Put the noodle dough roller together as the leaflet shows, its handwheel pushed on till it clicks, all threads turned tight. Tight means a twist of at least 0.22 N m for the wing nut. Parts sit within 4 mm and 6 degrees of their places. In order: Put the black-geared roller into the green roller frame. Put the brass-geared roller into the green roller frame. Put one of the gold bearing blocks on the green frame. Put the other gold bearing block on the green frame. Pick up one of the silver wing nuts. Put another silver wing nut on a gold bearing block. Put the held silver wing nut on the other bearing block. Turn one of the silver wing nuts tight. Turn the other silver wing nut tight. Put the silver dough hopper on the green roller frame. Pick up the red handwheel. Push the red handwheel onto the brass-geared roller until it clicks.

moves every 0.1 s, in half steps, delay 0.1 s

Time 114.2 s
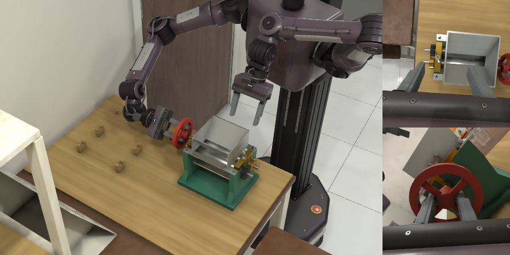C543 R502827593584500445461571442033e479790698 L546784564479593469417500555070e628704558

R514498494
hold
hold
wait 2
R512498496
R520498490
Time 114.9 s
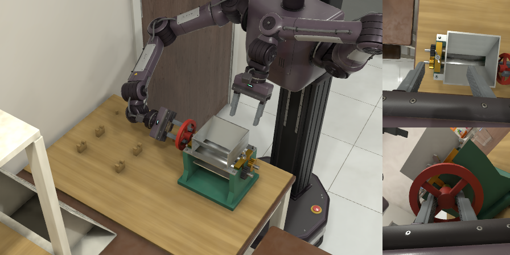C543 R504828592583500445461571442033e480791697 L546784564479593469417500555070e628704558

R524496486
R522498486
R528498486
R534498482
R534498482
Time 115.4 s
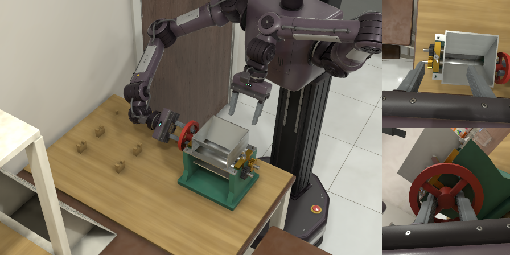C543 R507828590583500444461571442033e481793697 L545784565479593469417500555070e628704558

R530498484
R522498490
R512498498
R502498504
R494498508500498502500
